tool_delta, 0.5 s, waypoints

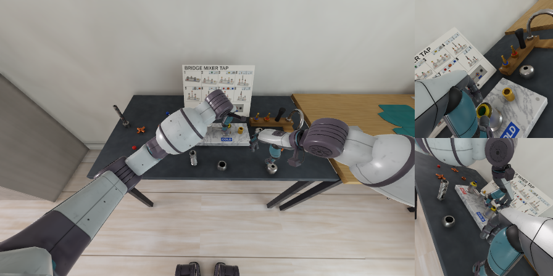R 233 510 317, 0 100 1, -54 -1 84, 56, tips 22 20 153, 34 96 154, 9 96 154. L 107 540 517, 1 100 3, -37 3 -93, 20, tips 24 -30 134, 25 -86 135, 9 -54 92. Base. Head 1 52. Camera 1408, 0 78 62, 100 0 0

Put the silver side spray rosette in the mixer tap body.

R521513505500500494499t500500500i500500500m500501500 L495501470500500500501t500501500i500499500m500500500 B500500500
